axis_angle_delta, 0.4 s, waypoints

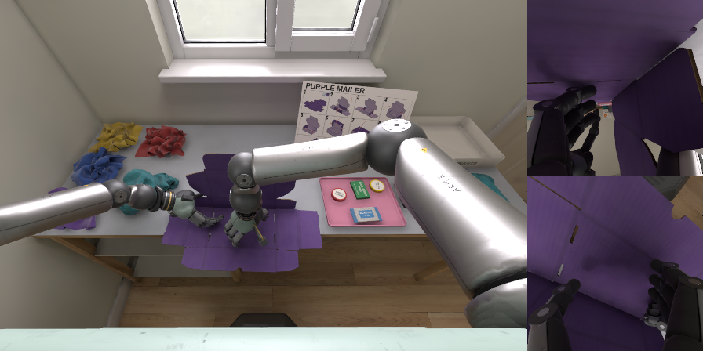R 435 48 810, 13 3 -99, -57 82 -5, 99, tips 0 -60 145, 23 57 147, 0 56 147, -23 57 147. L 510 162 799, 14 -82 -55, 99 7 14, 54, tips 0 37 145, 23 -34 145, 0 -35 147, -23 -35 147. Base. Head 0 52. Camera 125 1 1480, 62 0 -79, 0 -100 0

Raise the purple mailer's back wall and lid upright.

right position: -2.3 1.0 0.3; rotation: 0.08 -0.53 0.85 18.2; gripper: 7.4; thumb: 0.0 1.0 0.0; index: 0.0 -1.8 0.0; middle: 0.0 -1.8 0.0; ring: 0.0 -1.8 0.0
left position: -0.1 0.4 -1.6; rotation: 0.36 -0.90 0.23 1.4; gripper: 5.2; thumb: 0.0 -0.1 0.0; index: 0.0 -0.7 0.4; middle: 0.0 0.0 0.0; ring: 0.0 0.0 0.0
base: 0.0 0.0 0.0
head: -0.1 -0.1
